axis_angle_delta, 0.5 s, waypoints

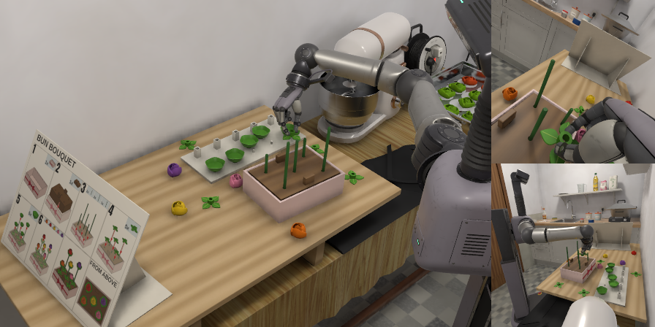R 381 -446 289, -22 29 -93, 79 62 0, 5, tips 13 27 104, 13 53 105, 6 37 55, -8 35 48. Base. Camera 408 902 1167, 6 -80 -59, -100 -8 2

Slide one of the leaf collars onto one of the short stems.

position: -0.6 -0.1 -0.2; rotation: -0.17 0.38 0.91 1.1; gripper: 0.0; thumb: 0.1 0.4 -0.1; index: 0.0 -0.4 -0.1; middle: 0.0 0.0 0.2; ring: 0.0 0.0 0.2
base: 0.0 0.0 0.0
